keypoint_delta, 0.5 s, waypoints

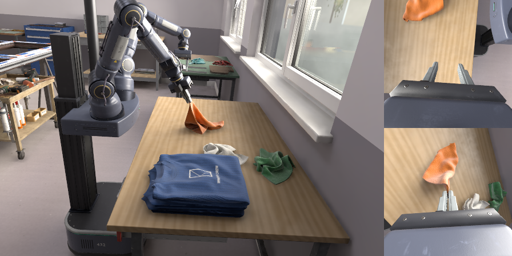R 12 430 1299, 49 86 14, 83 -41 -38, 3. L -43 362 1714, -1 91 -41, -100 0 1, 49. Base. Camera 1421, 3 41 91, 100 -7 0

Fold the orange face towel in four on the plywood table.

R448559469518494482510494490 L500503485501504511501503511 B500500500
